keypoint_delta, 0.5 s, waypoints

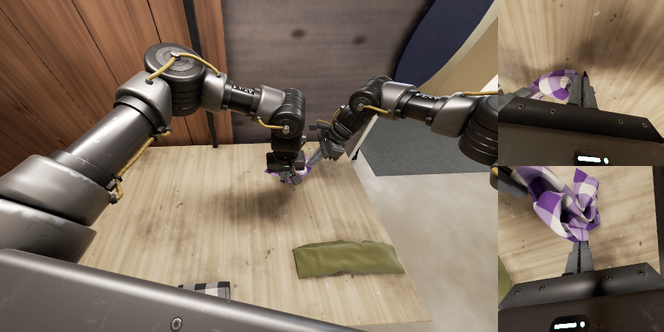R 240 527 462, -30 95 4, 1 -4 100, 2. L 123 527 388, 13 98 13, -99 13 1, 3. Base. Camera 1448, 0 77 64, 100 0 0

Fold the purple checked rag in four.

R493447486499500509510503499 L458447522520499498511498494 B500500500
